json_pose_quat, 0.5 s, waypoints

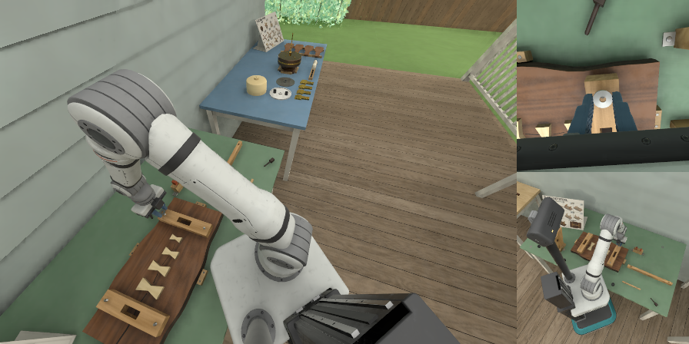R 425 342 106, 1 1 -100, 70 -71 0, 24. Base. Camera -11 117 777, 52 -27 -81, -46 -89 0
{"arm": {"position": [0.425, 0.342, 0.106], "rotation": [0.005, -0.925, -0.379, -0.007], "gripper": 0.024}, "base": [0.000, 0.000, 0.000]}

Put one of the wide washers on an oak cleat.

{"arm": {"position": [0.425, 0.341, 0.086], "rotation": [0.006, -0.925, -0.379, -0.009], "gripper": 0.000}}
